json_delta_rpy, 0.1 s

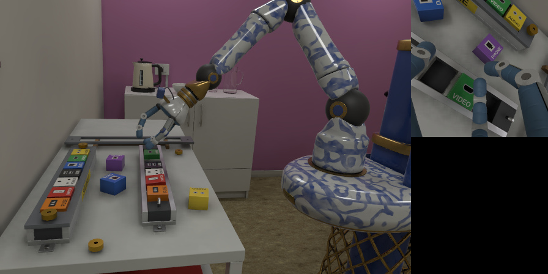R 594 -144 953, 72 7 -69, 11 -99 0, 49, tips 0 -66 147, 13 8 147, -13 8 147. Base. Camera 679 726 1214, -28 -92 -28, -96 27 6

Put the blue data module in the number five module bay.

{"arm": {"position": {"x": 17.3, "y": 18.1, "z": 0.4}, "rotation": {"roll": 0.3, "pitch": -0.6, "yaw": 6.8}, "middle": {"middle_x": 0.0, "middle_y": -1.4, "middle_z": 0.0}}}
